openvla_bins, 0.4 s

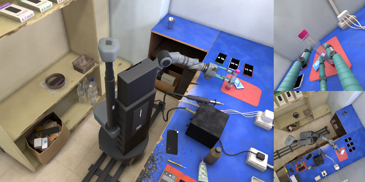R 676 -87 1451, 93 36 -5, -31 70 -65, 52. Base. Camera 1835, 7 -66 -74

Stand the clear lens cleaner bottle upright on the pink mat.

86 107 126 128 128 128 204 128 128 128
